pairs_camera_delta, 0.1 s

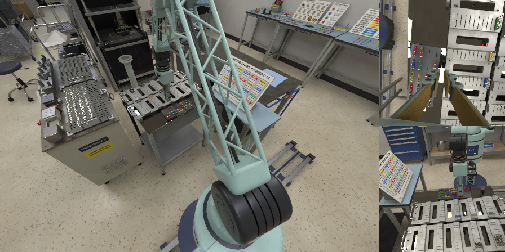R -165 -215 1081, -1 62 78, -57 -65 51, 13. Camera 795, 0 -64 -77

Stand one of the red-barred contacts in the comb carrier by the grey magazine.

position x=+11 y=+29 z=+1 rotation rx=-1.2 ry=+0.7 rz=+0.1
